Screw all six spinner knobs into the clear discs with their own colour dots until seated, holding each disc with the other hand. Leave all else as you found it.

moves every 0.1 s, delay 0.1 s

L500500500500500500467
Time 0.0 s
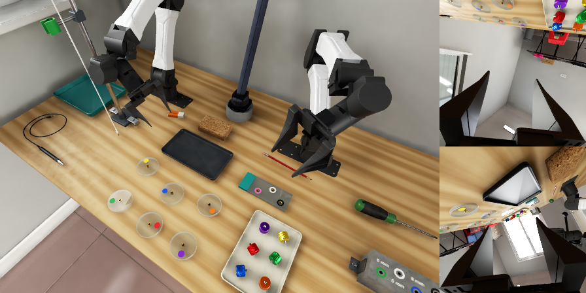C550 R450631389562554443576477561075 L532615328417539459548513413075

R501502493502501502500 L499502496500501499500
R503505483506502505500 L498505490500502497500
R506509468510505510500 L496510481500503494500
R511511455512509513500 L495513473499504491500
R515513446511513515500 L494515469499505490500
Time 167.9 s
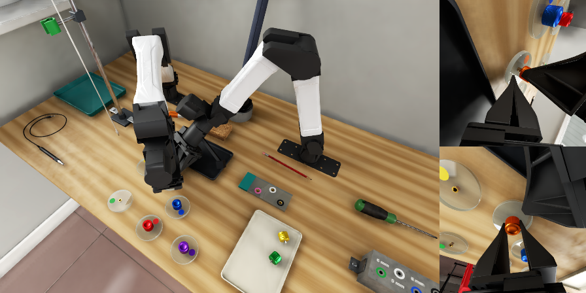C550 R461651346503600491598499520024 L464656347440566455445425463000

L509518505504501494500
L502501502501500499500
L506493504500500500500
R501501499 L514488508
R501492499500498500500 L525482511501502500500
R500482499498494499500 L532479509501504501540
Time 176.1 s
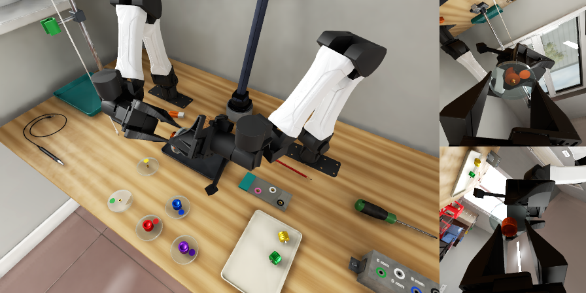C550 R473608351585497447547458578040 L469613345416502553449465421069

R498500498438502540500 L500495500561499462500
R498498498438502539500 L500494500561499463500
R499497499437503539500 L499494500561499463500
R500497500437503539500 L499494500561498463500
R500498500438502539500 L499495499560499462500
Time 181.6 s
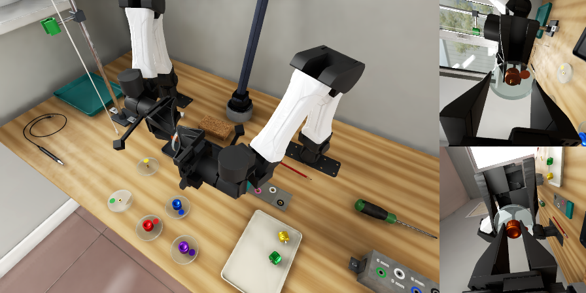C550 R471607350585496447507600505024 L469611346415502552498600494069

R502500501561496461500 L501501499437501540500
R502500501561496461500 L501502499437502540500
R502501503561496462500 L501502500438502539500
R502501503561496462500 L500502499438501539500
R503500504562496461500 L500502499438501539500
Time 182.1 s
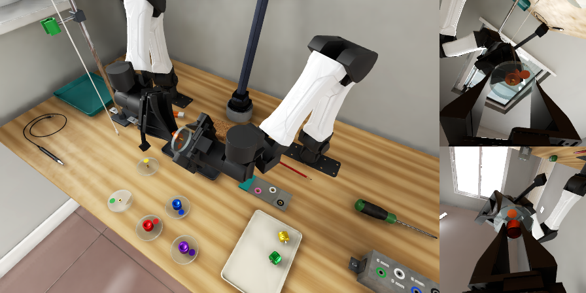C550 R472609350584497447552528581024 L469612346415501553449527418069

R503499504563496460500 L500502499438501539500
R502498503562497461500 L499501499438502539500
R502496503561497461500 L499500499437502539500
R502496502561497461500 L499500499437502539500
R502497503561497461500 L499501499438501539500
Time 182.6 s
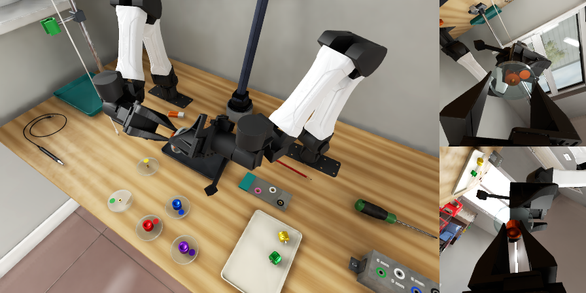C550 R472609351585497447538434564024 L469613345416502554458434437069

R502498504562497461500 L499501499438501539500
R501497502562498461500 L499499498437502540500
R501496501555498465516 L500497498444501536500
R499495500520499487500 L499494500478500515500
R498495500480501512500 L499491501517499491500
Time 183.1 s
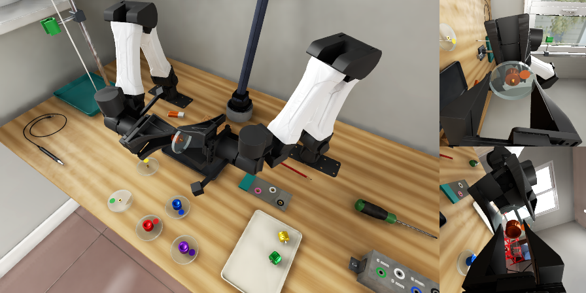C550 R473608352585498447488402485040 L468613345416504554506401516069

R500498499452501529500 L500492499544499473500
R500499499441502537500 L500492500556499466500
R499500497438502539500 L500494502560499463500
R499501498437503539500 L500497501561498462500
R500500497437502540500 L500497500561498462500
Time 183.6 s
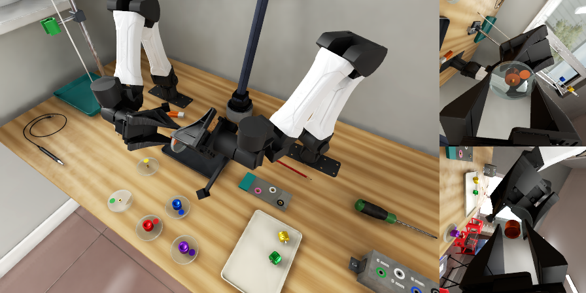C550 R473608352585497447534427559040 L469613345416503554461428443069

R500501498438502539500 L500496500561498462500
R499500498438502539500 L500495500561498462500
R499500498438502539500 L500495500561498462500
R499498499438503539500 L500494500561498463500
R499497499437503540500 L500494500561499463500
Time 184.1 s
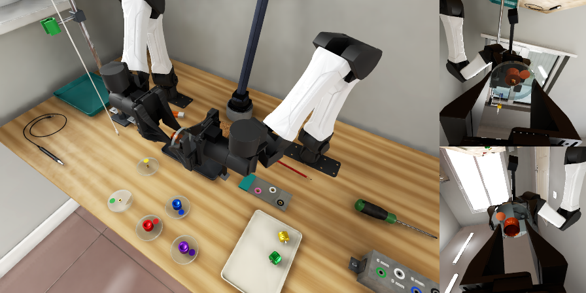C550 R473608351585497447551529581040 L469612345415502553450530419069

R499498499438502539500 L499494499561499463500
R500499499438502539500 L499494499561499463500
R500498500438502539500 L499496499561498462500
R501498501438502539500 L499498499561498461500
R500498502438502539500 L499498499562499461500
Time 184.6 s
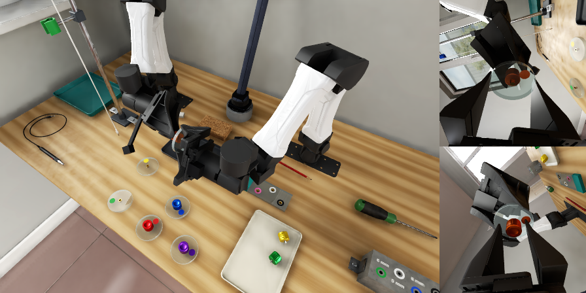C550 R472607350585497447512598513040 L469612346415502552493599485069

R500498503445502535480 L499498499555499466500
R501496501478500513500 L500495498521499488500
R501494499517499488500 L501493498481500514500
R501496498545498471500 L501494501452501532500
R499497498557498464500 L500495502440502539500
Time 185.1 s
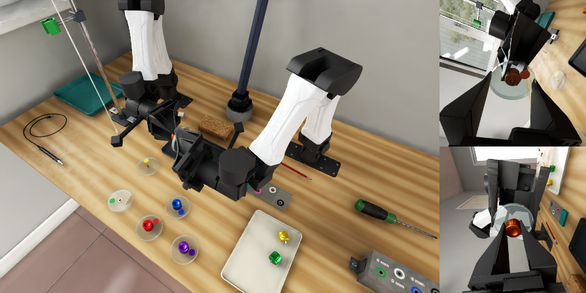C550 R472607350585497447497599488024 L469611346415502552509599511069

R499498499560498462495 L502498500437501540500
R501500500561497461500 L502502500437501540500
R500502501562497461500 L501503500437502539500
R501503502562497461500 L500503501437502539500
R501502502562497461500 L500502500438502538500
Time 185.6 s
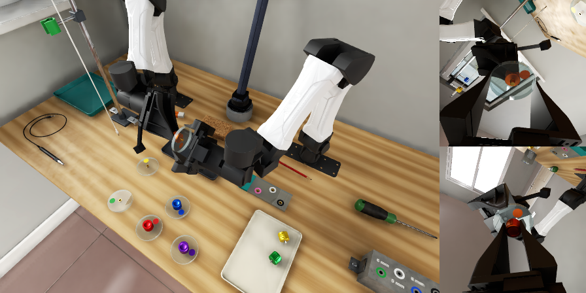C550 R472608350585497447548548574024 L469612346415501553454547425069

R502501503562497461500 L500502500438501539500
R502500504562497461500 L500501499438502539500
R502499504562497461500 L500500499437502539500
R501498504561497461500 L499499498437501539500
R501497504561497461500 L499499498437501540500
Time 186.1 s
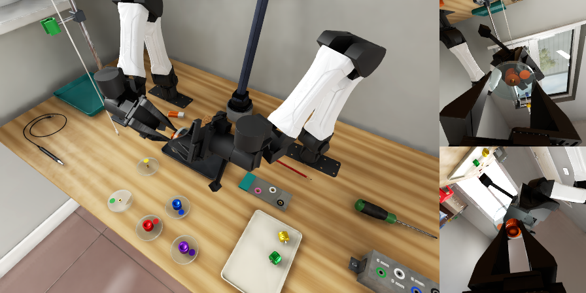C550 R472609351584497446543443570024 L469613345416502554455442432069

R501499505562497461500 L499500498438501539500
R501499504562497461500 L499499497438501539500
R501498503562497460500 L499498496438501540500
R501497502556498464516 L499497497444501536500
R499496501521499486500 L499494500478500515500
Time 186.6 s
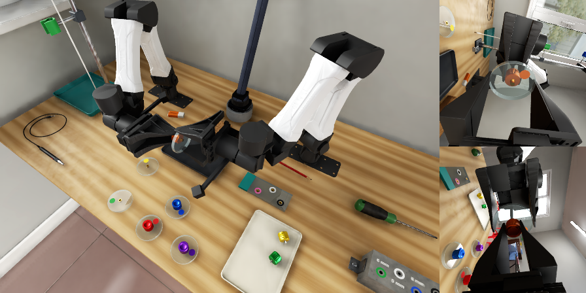C550 R473609352585498447491401490032 L468613344416504554503401511069

R498493500480500512500 L499490500516499491500
R500496500452500530500 L500491499544498474500
R501498499440501537500 L500492499556498466500
R500501498437502539500 L500495500560498463500
R499502498437503539500 L501497501561498462500
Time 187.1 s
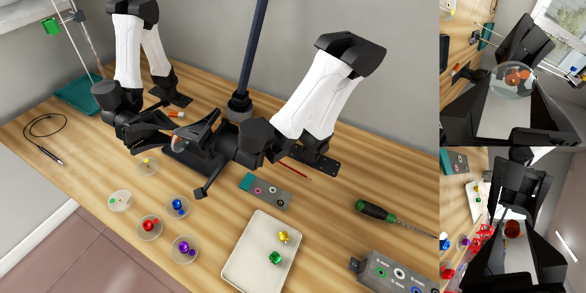C550 R473608352585497448519408536040 L468612345416503554476409466069

R500502498438502539500 L501497500561498462500
R501502498439502539500 L501494500560498463500
R500501498438502539500 L500493501561499463500
R500499498438502539500 L500494501561499463500
R499498499438503539500 L499495500561499462500
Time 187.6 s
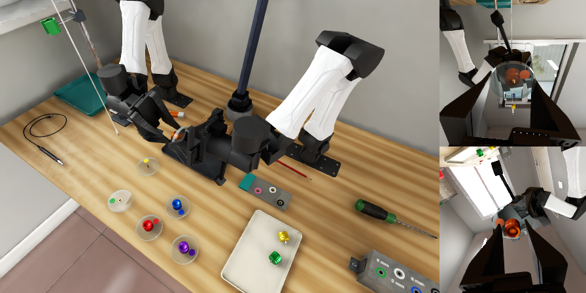C550 R473609351585497447553496585040 L469612345415501553447497416069

R499497499437503539500 L499494499560499462500
R500498499437502539500 L498493499560498463500
R500499499438502539500 L498494498561498463500
R500497501438502539500 L499497499561498462500
R500497502438502539500 L500499499561499462500
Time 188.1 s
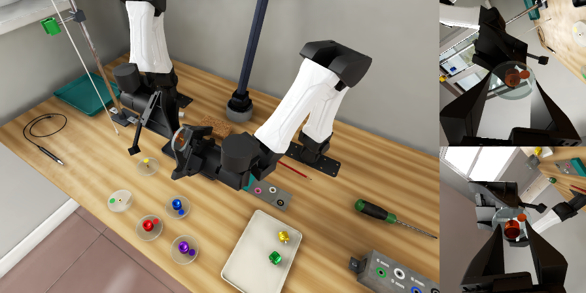C550 R472608350585497447523592531040 L469612346415502552482593468069

R500499502439502539500 L499498499561499462500
R500500502442502537500 L499498499558498464500
R501500503459501526500 L500499498541498474500
R502500503478500514500 L500499498521499487500
hold
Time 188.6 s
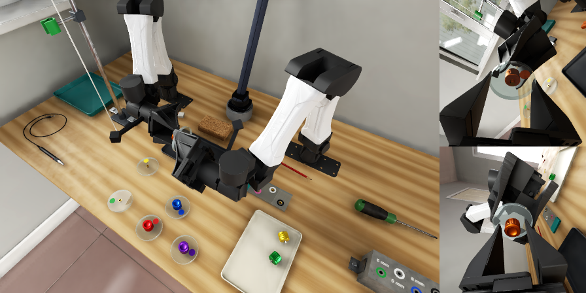C550 R472607351585497448480591463040 L469611346415503552525590536069

hold
R499497497519500487480 L500497499480501514500
R499494495539499473500 L501495500458502527500
R498493495554498464500 L500494501443502537500
R500495497559497462500 L500494501438502540500
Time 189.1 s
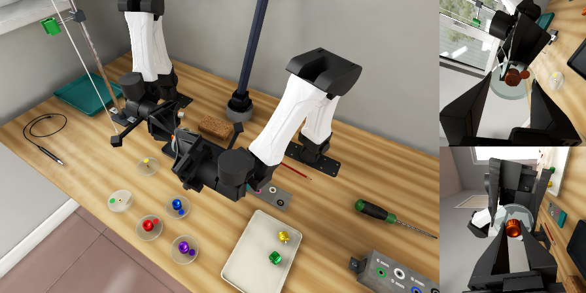C550 R472607350585496447502600496024 L468611346415502553504600502069

R501497498560497462500 L501498501437502540500
R501498499560497461495 L501501501437502540500
R501499500561497461500 L500502501437502540500
R502501501562497461500 L500502502438502540500
R502500501562497461500 L500502501438502539500
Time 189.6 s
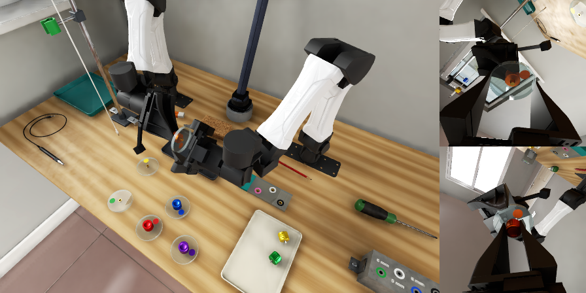C550 R472608349585497447548547574024 L469612346415501553454548425069

R501499502562497461500 L499501500437502539500
R501497502561497461500 L499500500437502539500
R501497503560497461500 L499500499438502540500
R502497503561497461500 L499501499438502539500
R502496503561497462500 L499501499438502539500
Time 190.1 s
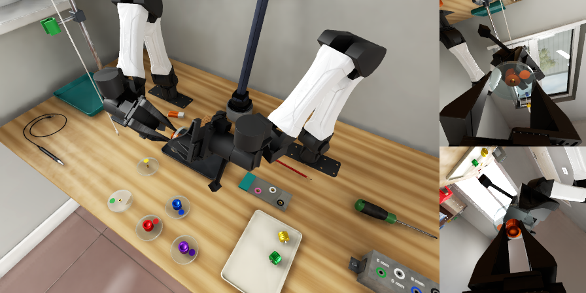C550 R472609351585497447542441570024 L469613345416502554455442432069

R502496503561497462500 L499500499438502539500
R502497504561497461500 L499500499438501539500
R501497503562497461500 L500500498438501539500
R501497502556498465516 L500499499444501536500
R500495501525499484500 L499496501473501518500
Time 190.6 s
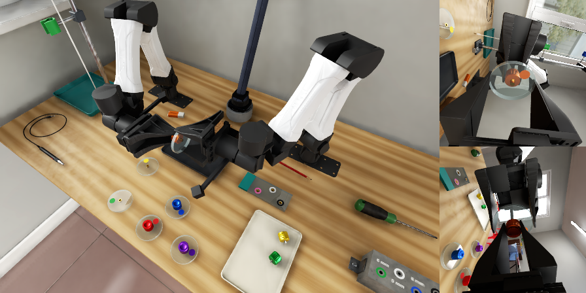C550 R473608352585498447491401489025 L468613344416503554504401512069

R498494500490500505500 L498494502507500497500
R500496500466500521500 L499494499531498482500
R500497499456501527500 L499494499541498475500
R500499498454502528500 L500493500543499474500
R499500498459502525477 L500494502539499477500
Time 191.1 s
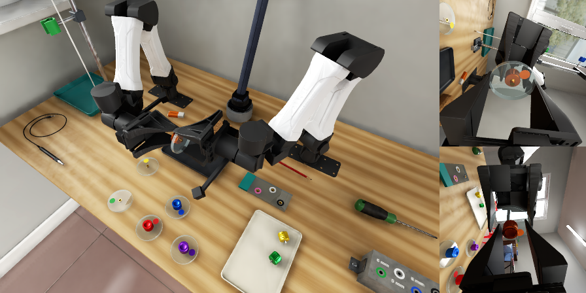C550 R473607352585497448513404526040 L468613344416503554482405476069

R499501499484501510500 L501497503514500492500
R499502500514499492500 L501501502486500509500
R501500502534499479500 L501502499465501521500
R502501502543498473500 L501501498457501526500
R501500502546499471492 L500500499455501528500
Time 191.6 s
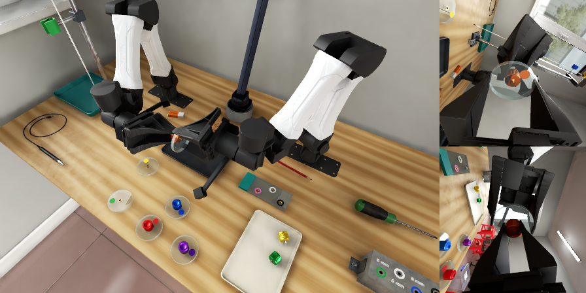C550 R473608352585497447505401513024 L468612344416503553491401491069

R499500501545499472500 L499500500456502528500
R499499501535499479500 L500499501467501521500
R499499501521499487500
L501498499
hold
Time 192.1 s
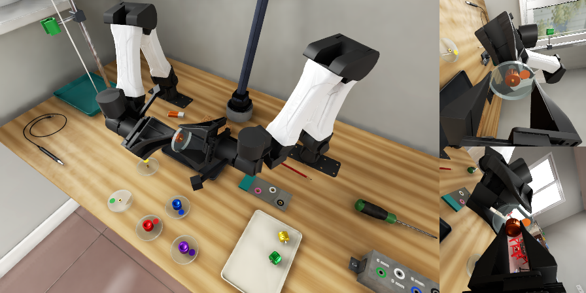C550 R473608352584497447481405476024 L468613345416504554513405528069

hold
hold
R500498499502499498522 L500499499498500502500
R500497498499501499500 L500500500500500500500
R499497498499504500500
R499497498500509501500
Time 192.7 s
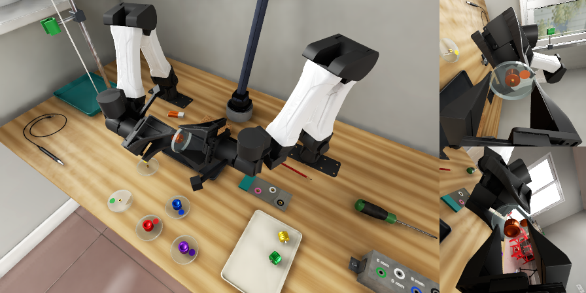C550 R473608351584496445481404477046 L468613345416504554512404527069

R499497499502515502500
R499496499503520504500
R498497498505524505500
R498500498506526507500
R498502498507527507500
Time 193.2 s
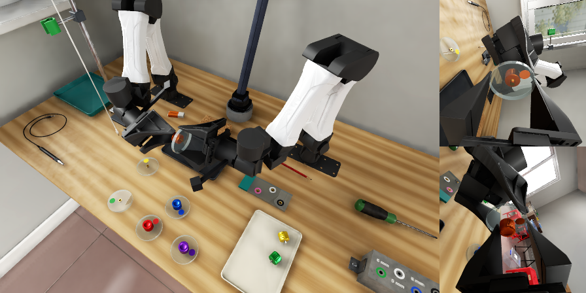C550 R472606350564504423480404479046 L468614345416504554512404527069

R499503499507527507500
R499502500506524506500
R499502500504519505500
R499502500503513504500
R500501500502508503500
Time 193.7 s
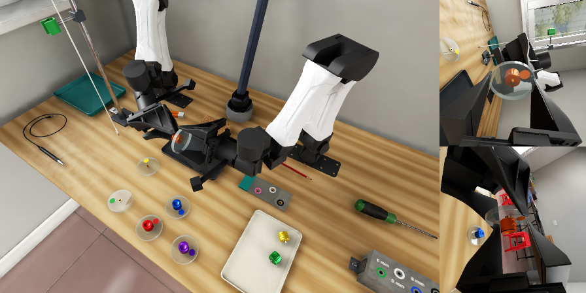C550 R472607349535514408481404478046 L468614345416504554512404527069

hold
R501501502500501501471
hold
hold
hold
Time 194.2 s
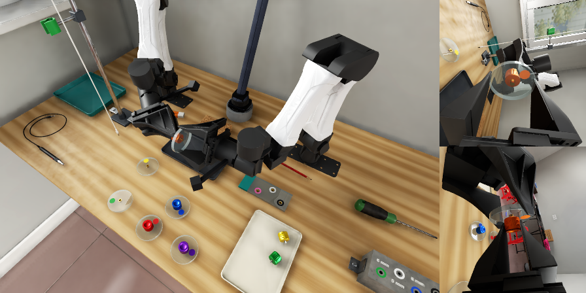C550 R472608350532517407482405477024 L468613345416504554513405527069

hold
R500496499499501500492
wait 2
R500496499498500500500 L500499499500500500510
R499497499 L501500499
R497498500498499504500 L508499496
R496501500499497510500 L517499490502499499500
R501508494499494523500 L530502477509492492500
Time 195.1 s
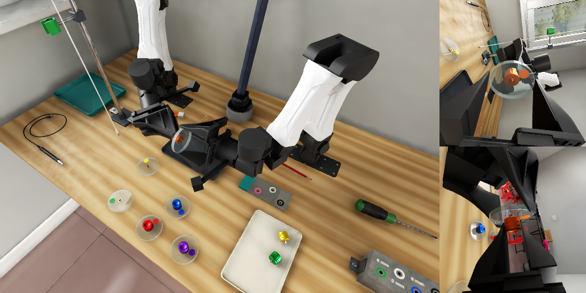C550 R472609350533518407486404477024 L470613343416504554512404526075

R507514486499492535500 L539505467516484484467
R513519480499488543500 L543505463523478478500
R518520477500485545500 L542508464527475475500
R521520476500482545500 L542510465529473474500
R521520476499479545500 L542511465530473474500
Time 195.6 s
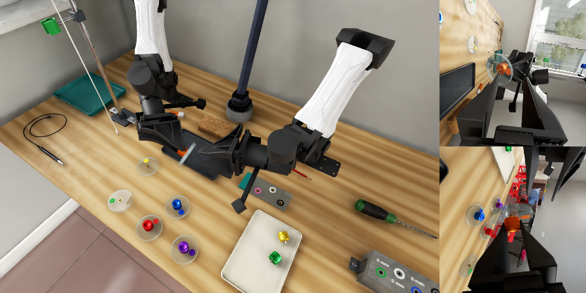C550 R477618343533539414547414479024 L487616328406518529479402494042

R520520476499477544500 L542509465530472475500
R520520476499476543500 L541509465530471476500
R520519476499474542500 L541510466530471476500
R521519476500473541500 L541511467530471476500
R520519475500472538500 L539510468530471477500
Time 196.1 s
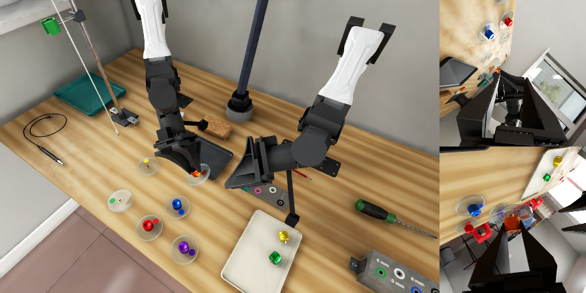C550 R485628333530560426592462506024 L505621313411546503461430440042

R520521475500473535500 L536510469529471477500
R518526475500477528500 L532512471529471476500
R517531477500483520500 L528514474528471475500
R513533480500490511500 L523515479527470474500
R509533485500495505500 L519515482524469472500
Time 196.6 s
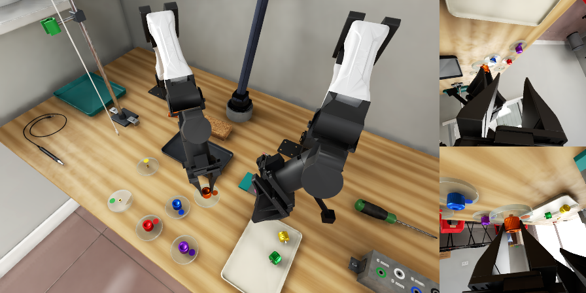C550 R492640324525572435594498535024 L518626302434575496479476405042

R504527490 L515516484521468471500
R502520493 L511516486518468470500
R502514496 L511516487515467469500
R501511498 L511516487511467468500
R501508498 L512516487507468468500
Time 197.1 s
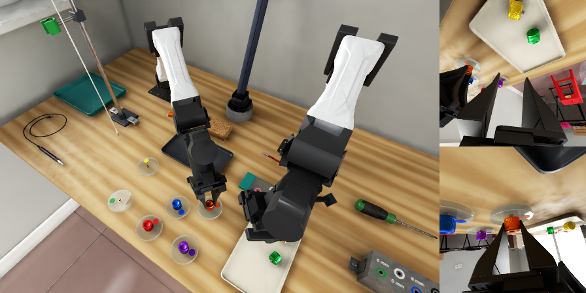C550 R493650322525572436593500536024 L524633296477597497524503403042

R501504499500500501518 L511516486503469468500
L510514487500473471500
R498501499 L508513489497478475500
R497493503 L506510492497485482500
R496484510500500500500 L503507494497490488500
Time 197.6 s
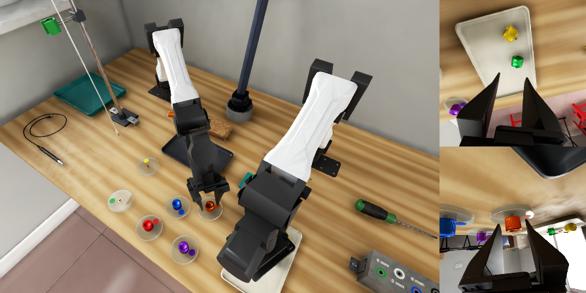C550 R492650321525572436593500536042 L529638291516599497555489417042

R486470517499502500500 L501504496498495493500
R473462522498504500500
R456468521498509500500
R442483518499513499533
R433497516500516500500
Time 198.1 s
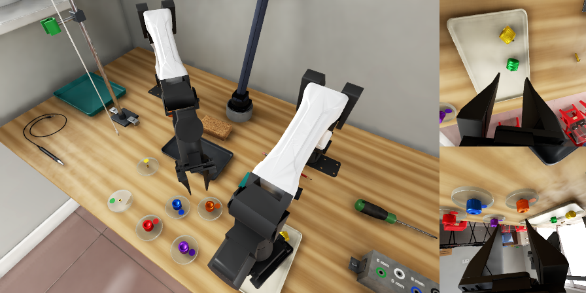C550 R482639328521571433595500530046 L529639290524597497559483421042

R429504516501517500500
R429504515500517500500
R430503515499517500500
R430502514499517499500
R432502514499517499500
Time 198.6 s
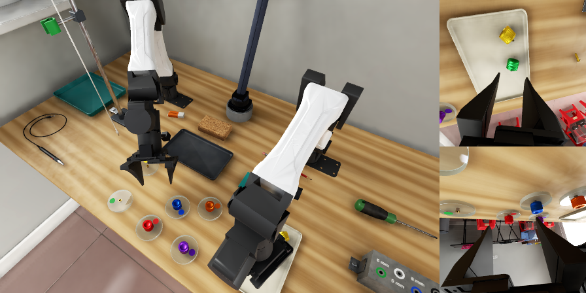C550 R449640335502572430600500503075 L529639290524597497559483421042

R440502512499515499500
R451502511499512500500
R465502508499509500500
R476501505499506500500
R486500502
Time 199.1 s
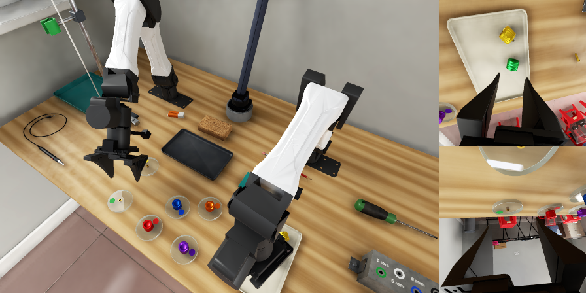C550 R429642339491571430599500487075 L529639290524597497559483421042

hold
hold
hold
R499502498
R499507495500500499500
R498516491
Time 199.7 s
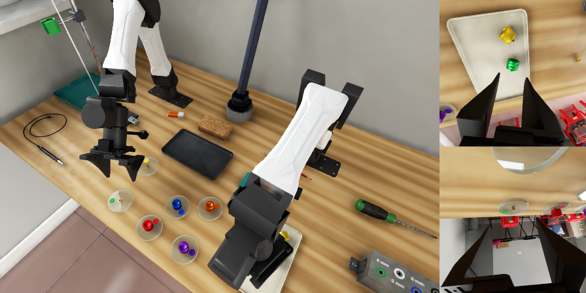C550 R427642339490571430599500485075 L529639290524597497559483421042

R499524487 L499502500
R498525484501500499500 L500506499
R497521481 L501511499
R497515479 L502519499
R496510478 L504526499
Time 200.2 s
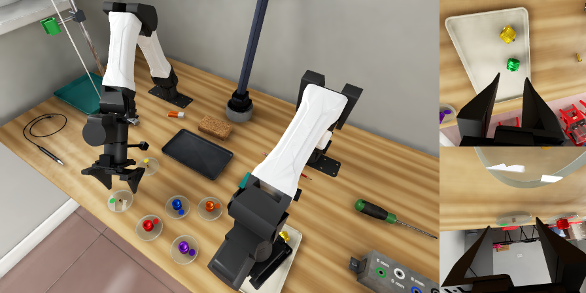C550 R427651333490572431599499485075 L530641290524597496560482422042

R497507479500500500500 L505529499501501499500
R496505482 L506527499
R497504487 L506522499
R500503492 L505518499
L504513499
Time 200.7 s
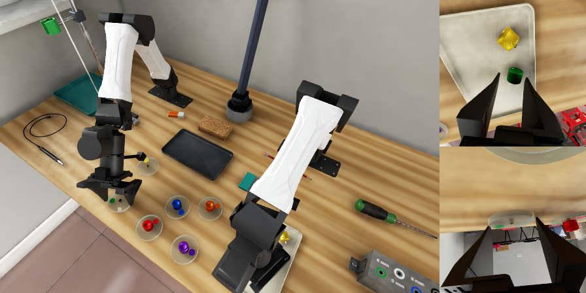C550 R426654325490572431599499485075 L531652290524597497559483421042

R499502498 L503509499
hold
hold
R500501500501500500487 L503503500501500499475
hold
